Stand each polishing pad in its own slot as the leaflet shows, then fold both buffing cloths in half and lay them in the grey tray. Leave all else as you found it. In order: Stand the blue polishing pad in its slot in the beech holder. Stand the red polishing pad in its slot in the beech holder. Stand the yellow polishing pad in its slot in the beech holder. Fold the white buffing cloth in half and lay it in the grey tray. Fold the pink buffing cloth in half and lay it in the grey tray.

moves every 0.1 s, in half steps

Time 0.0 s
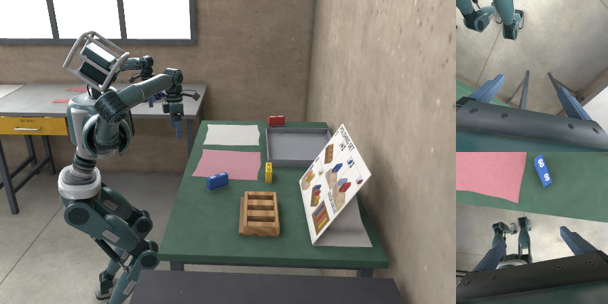C525 R449649617500600501530501405110e408602554 L394668765501600501470500595110e323626787

hold
R500502492500504500500 L500502502500496498500
R498506480500510500500 L500502504502492496500
R494514460498520498500 L500506510504482492500
R491524438498530496500 L500510516508470488500
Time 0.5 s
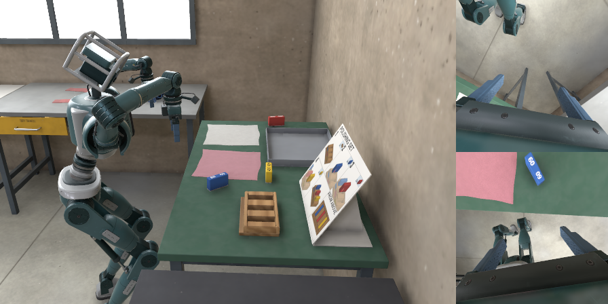C525 R449651613501600500523500403110e406605550 L394668766504600502463499593110e322628787

R487532422500540496500 L498514520508460486500
R483540412502546498500 L498516522508452482500
R483538426504542500500 L498514520504458484500
R488528456504528502500 L496510512502470488500
R492520476504520502500e506570482 L498506508500482492500
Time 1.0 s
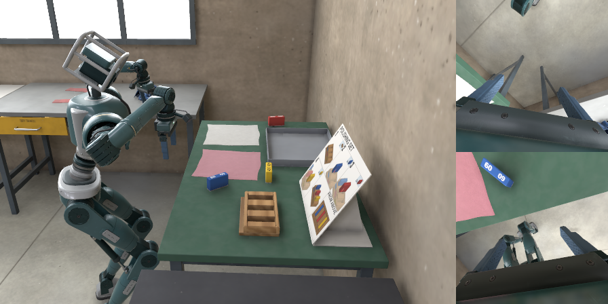C525 R445659594502600503488503401110e403630536 L394672771515598510432503574110e313628783

R492518480504518502500e508570486 L498506508498484494500
R494516484504514502500e510562490 L498504506498486494500
R494514488504512502500 L498504506498486494500
R494516486504514502500 L498506506498484494500
R488530484512524504500 L498512508494474490500
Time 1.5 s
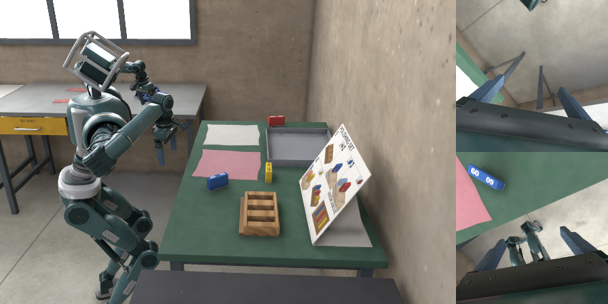C525 R443664590501600508473508404110e399639533 L393673773520598510423509563110e309626780

R486550486522538508500 L500518508488460486500
R492560504526544514500 L506522506482452484500
R502562530524544518500 L512526498476452486500
R519550560516540520500 L526526486472456492500
R531532578504534518500 L536522474470460500500
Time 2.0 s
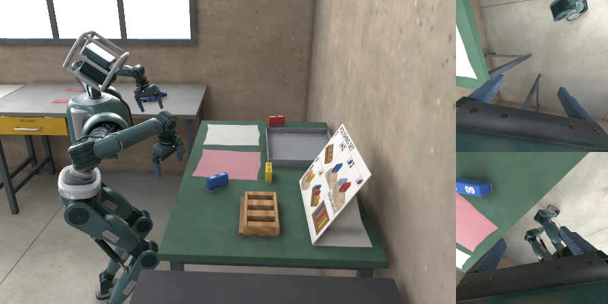C525 R444678597494596526439517423110e389633533 L397679772527596500407526524110e306625777

R533516572496526512500 L538514472476470506500
R524502548492516506500 L528504480488484510500
R516492532490512500500 L520496482496492510500
R516490528490510498500e582570531 L518494484498494510500
R516492530490508498500 L520494484498494510500e552534530
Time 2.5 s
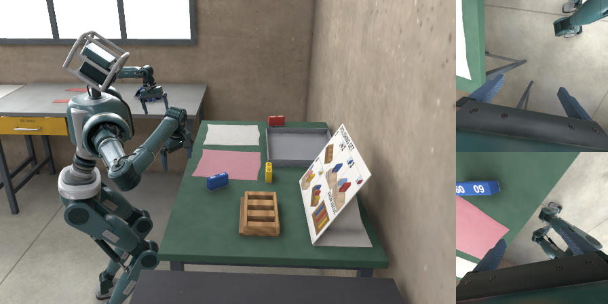C525 R450678609494598520428510431110e416654538 L404680767519598495402520509110e319633787

R516492530490508500500 L520496484498494510500e554536528
R516490530488510500500e568528545 L516494488498494510500e544506516
R518484532486510496500e566508547 L516488488500494512500e536424490
R518478534484512494500e560480545 L520480484504496516500
R520478534482512494500e552456540 L524480480506500518500
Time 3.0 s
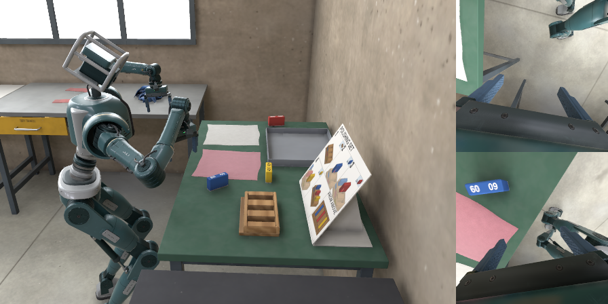C525 R454674617497600509422503438110e434658550 L408677763507600497400507505110e331623788

R520480530482512494500e540446532 L522484484506500516500
R514482524486510494500e528454528 L514486490506500510500e530456486
R508490514492506496500e516472516 L506490494504500506500e520474488
R502496506 L502498498
hold
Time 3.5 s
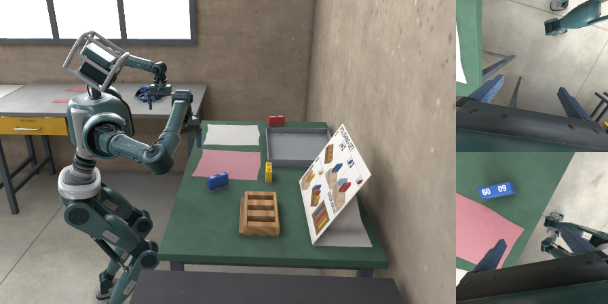C525 R457671621500600500418500442110e441649556 L411674761500600500400500505110e340611783

hold
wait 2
L498498502500498500500
L494498506500496498500
L492496512498494498500
L490496516498494498500e480508502
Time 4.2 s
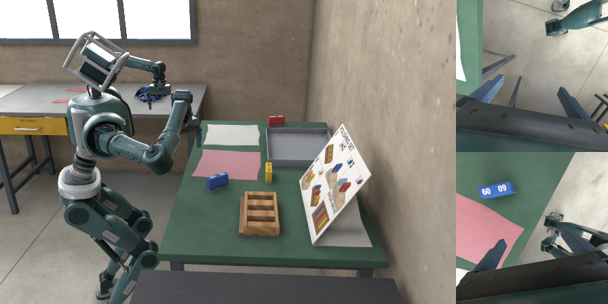C525 R457671621500600500419500442110e441649556 L410674762501600500400501502110e338612784

L488496518500492498500e478506500
L484496520500490498500e472510500
L482498522498488498500e470516502
R500500500 L480498522496488498500e468522504
L480500522496488496500e466526504
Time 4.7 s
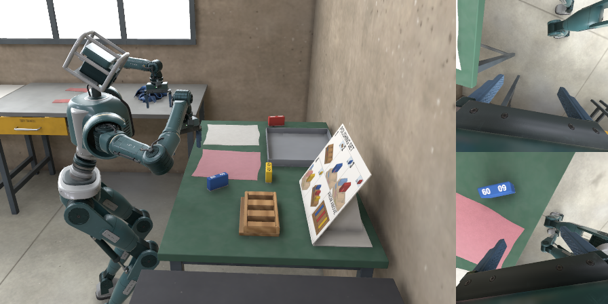C525 R457671621500600500419500442110e440649556 L406673767503600498400503493110e331616785

L480502520494488496500e466532506
L478504518494488496500
L480506516492488498500
L482508512492490498500e476544508
L486512508492492498500e480544508
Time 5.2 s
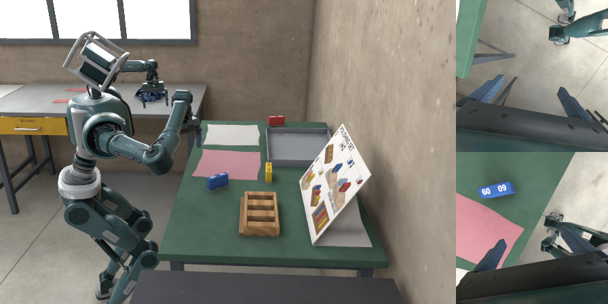C525 R457671621500600500419500442110e440649556 L401674772507599492402505483110e323626786

L490514504490494498500e484548510
L492514500490496498500e490550510
L498514494490498498500e498552512
L502514490492500498500e506550512
L506512488494504500500e514548514
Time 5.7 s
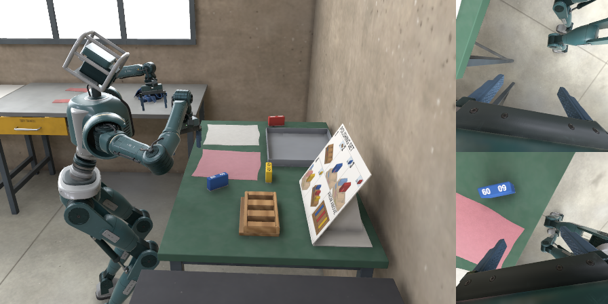C525 R457671621500600500419500442110e440649556 L399678771510598483402506479110e321639789

L510512484494506500500e520544514
L514510482494506500500e526538514
L516506480498508500500e532532514
L516504480500510502500
L518502480502512502500
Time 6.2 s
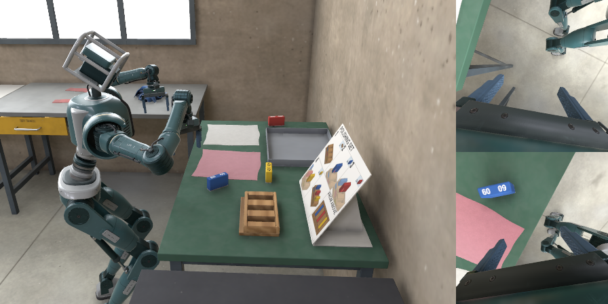C525 R457671621500600500419500442110e440649556 L403680767508598480401505485110e328648792

L518498482504512502500e542518512
L518496484506512502500
L516494484508510502500
L516494486508510502500
L514490490510510504500
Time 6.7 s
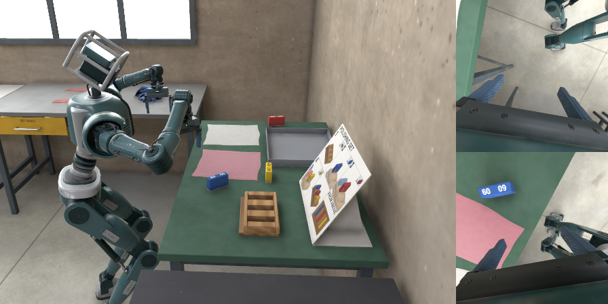C525 R457671621500600500419500442110e440648556 L407679762504599484400504496110e340653795

L514490492512508504500
L512490492512508502500e532486504
L510490494510508502500
L506486498510506502500
L506490498510504502500
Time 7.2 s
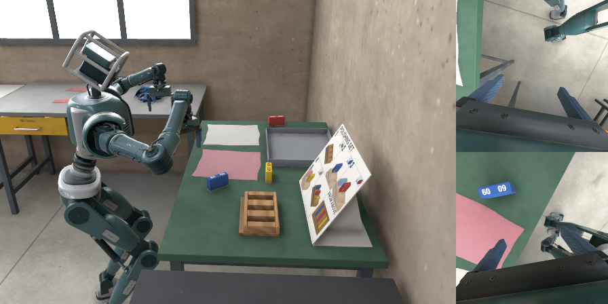C525 R457671621500600500419500442110e440648556 L410676761501600494400501503110e349653795

L506492500508502502500
L504494500506502502500
L502496500506502500500
L500496500504502500500
hold
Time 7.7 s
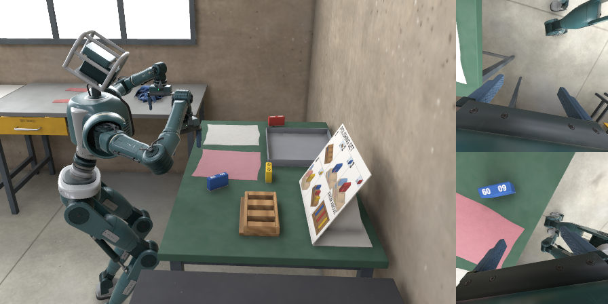C525 R457671621500600500419500442110e440648556 L411675761500600500400500505110e353653795

hold
hold
B501500498
B502500493
B504500484
B507499475
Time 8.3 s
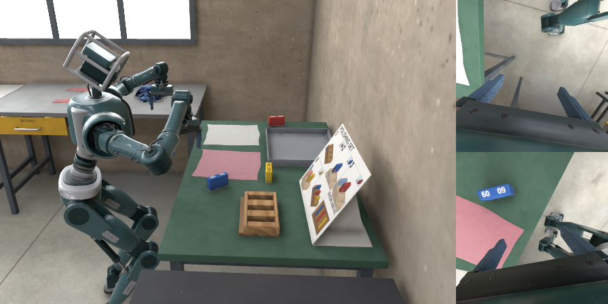C525 R457671620500600500417500444110e439648555 L414674760500600500400500507110e357653795

B509499466
L502500500 B512499459
B514499451
B515499445
B517498437
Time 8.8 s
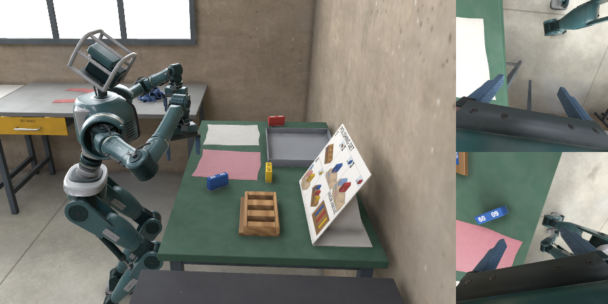C525 R455671605500600500410500457110e428648544 L435674750500600500403500523110e384653794

B519498432
B520498427
B521498424
B522497419
B523497415
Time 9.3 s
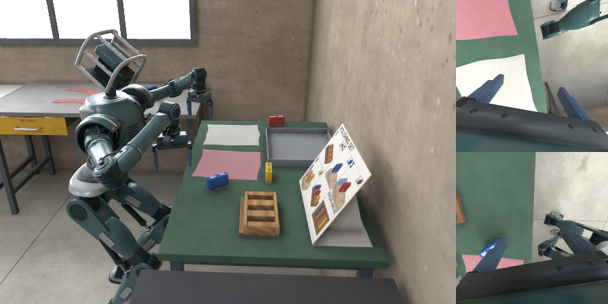C525 R448671581500600500401500483110e405648529 L467674727500600500412500548110e430653782

B523497416
B524497414
B524497414
B524497415
B523497417
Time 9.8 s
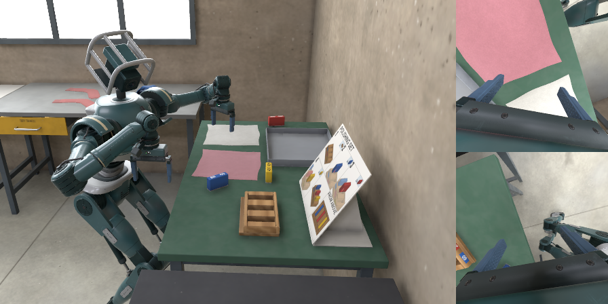C525 R432671557500600500401500514110e375648521 L495674690500600500431500572110e476653754

B522497419
B520497424
B520498428
B518498434
B517498438
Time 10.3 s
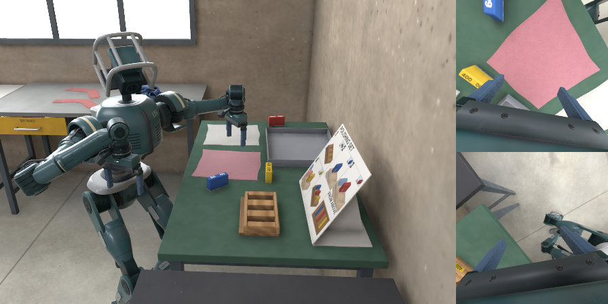C525 R412671541500600500408500540110e348648522 L508674652500600500453500588110e508653719

B515498444
B514499451
B511500459
B509500468
B506500477
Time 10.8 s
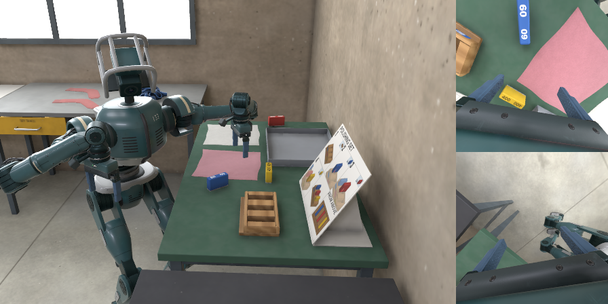C525 R398671535500600500416500555110e331649526 L512674627500600500468500595110e523653694

B504499485
B502500493
hold
hold
hold
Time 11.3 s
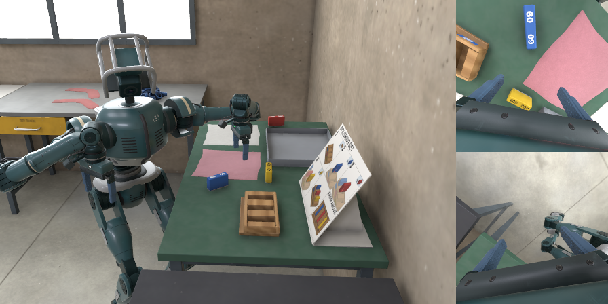C525 R396671534500600500418500557110e329648527 L512674623500600500471500596110e525653689

hold
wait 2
E505500
E523500
E551501
E584501
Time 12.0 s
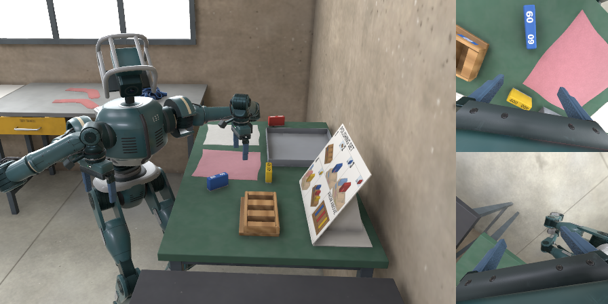C525 R396671534500600500418500557110e329648527 L512674623500600500471500596110e525653689

E614502
E639502
E655503
E662503
E658503
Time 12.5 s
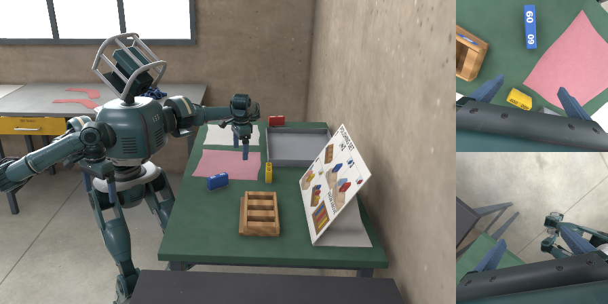C525 R396671534500600500418500557110e329648527 L512674623500600500471500596110e525653689

E643502
E620502
E590501
E556501
hold
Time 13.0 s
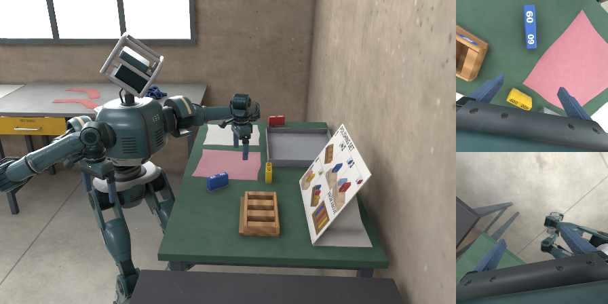C525 R396671534500600500418500557110e329648527 L512674623500600500471500596110e525653689

hold
hold
hold
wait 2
L491502494500496500460
L478506488500492500460
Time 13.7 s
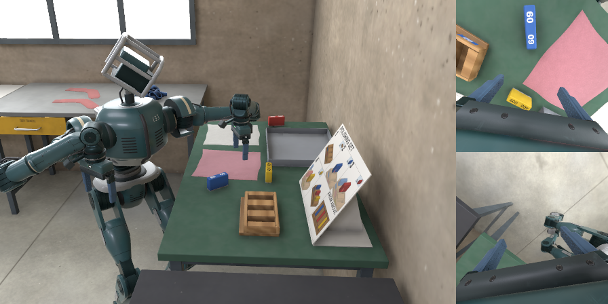C525 R396671534500600500418500557110e329648527 L511674623500600500470500595108e525653689

L456512477500486500460e507494473
L439516470500480500460e509480465
L424520463500474500463e512474451
Re500500502 L422524460500472500500e509478441
L434530465500476500500e507492442
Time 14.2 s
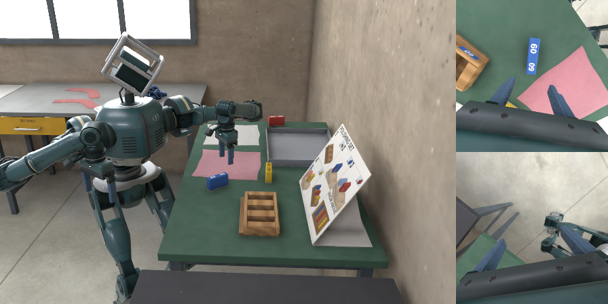C525 R396671534500600500418500557110e329648527 L495679615500600500453500588063e527649678

L452532474500482500500e504504456
L472532486500490502500
L489528496
L496522499
L500514500498500500500
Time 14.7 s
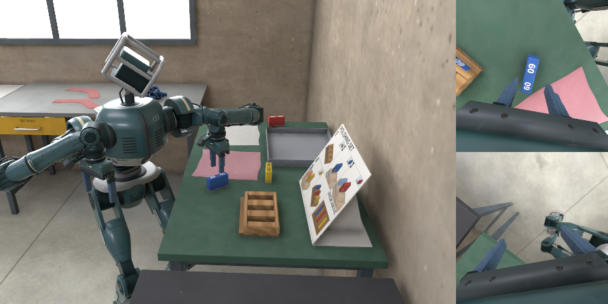C525 R396671534500600500418500557110e329648527 L488686611500600500445500584053e528651672

L500506500
hold
hold
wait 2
L501508496
L502518492
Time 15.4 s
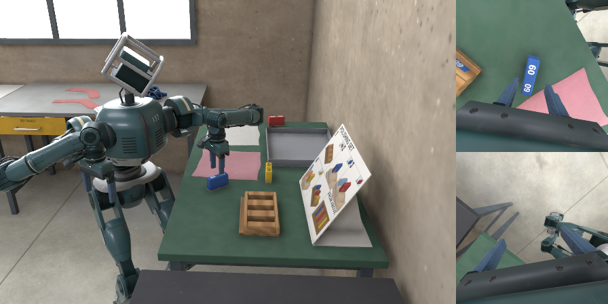C525 R396671534500600500418500557110e329648527 L488688611500600500445500584053e527652672

L502534490
L501544494500500500460
L500540498
L500530500
L500516500
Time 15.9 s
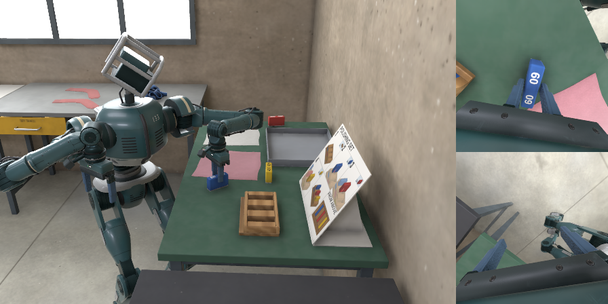C525 R396671534500600500418500557110e329648527 L489697610500600500445500584029e527656672

hold
hold
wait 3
L500490500
L500476500
L502454498
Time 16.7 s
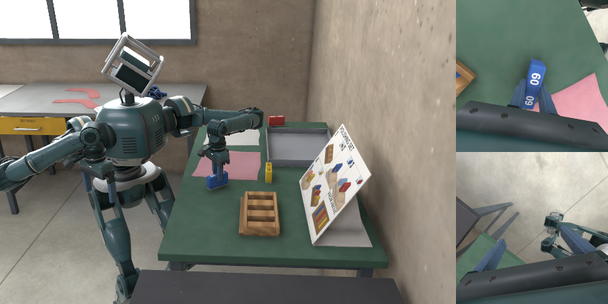C525 R396671534500600500418500557110e329648527 L489695609500600499445501584025e527655672

L505436497
L515430487502506500500
Re502500500 L527436477502514500500e501462482
L548454461500522500500e499462484
L564472445500530500500e499462484
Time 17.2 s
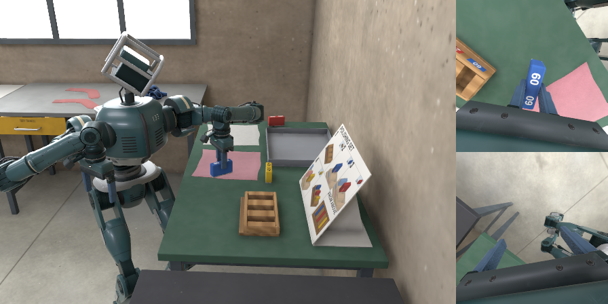C525 R396671534500600500418500557110e329648527 L493680606500600500451500587025e528647668

L578486436500536500500e497476471
L583490431498538500500e497486463
L585496429498538500500e496486458
L585498429498538498500e494484456
L580500432498538498500e493488454
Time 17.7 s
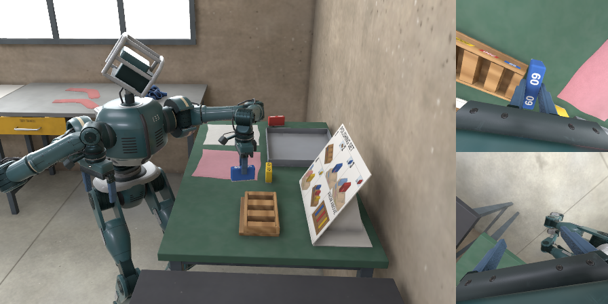C525 R396671534500600500418500557110e329649527 L516677587499600500485499599025e527642658

L570504442498532498500
L555514456498524498500
L536524470500516498500
L520530483500510500500
L505530493
